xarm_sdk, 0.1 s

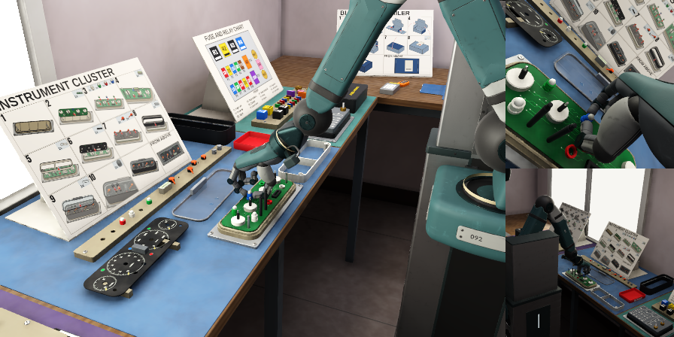R 86 -470 23, 0 -7 -100, 3 -100 7, 4, tips 18 33 106, 18 59 108, 7 45 63. Base. Camera 882 -98 514, -82 -38 -43, -41 91 -1
arm.set_servo_cartesian([86.4, -470.0, 23.0, 176.0, 0.1, 1.5])
arm.set_gripper_position(38)
arm.move_thumb(17.6, 32.7, 106.0)
arm.move_index(18.4, 59.2, 107.9)
arm.move_middle(6.7, 44.8, 62.7)
base.move(0.0, 0.0, 0.0)

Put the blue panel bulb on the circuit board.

arm.set_servo_cartesian([86.5, -469.9, 22.8, 176.0, 0.0, 1.6])
arm.set_gripper_position(82)
arm.move_thumb(17.6, 29.7, 106.0)
arm.move_index(17.9, 62.7, 107.9)
arm.move_middle(6.7, 44.9, 62.7)
base.move(-0.3, 0.0, 0.0)
